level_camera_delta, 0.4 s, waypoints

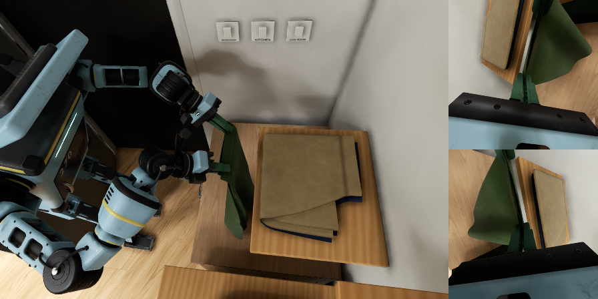R -72 704 357, 74 64 21, 67 -74 -7, 5. L -62 699 490, 70 65 -31, -66 75 7, 4. Base. Camera 1817, -9 86 51, 99 10 0

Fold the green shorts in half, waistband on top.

R508500496504499498495 L504496496506498499496 B500500500
